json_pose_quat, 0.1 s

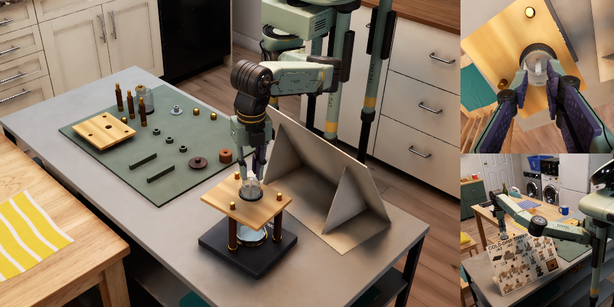R 730 354 1038, -1 0 -100, -91 42 0, 22. Base. Camera 1470 1071 1828, -56 -59 -58, -72 69 -1
{"arm": {"position": [0.730, 0.354, 1.038], "rotation": [0.003, 0.537, -0.844, -0.001], "gripper": 0.022}, "base": [0.000, 0.000, 0.000]}

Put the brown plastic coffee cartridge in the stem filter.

{"arm": {"position": [0.724, 0.321, 1.048], "rotation": [0.001, 0.552, -0.834, -0.003], "gripper": 0.057}}
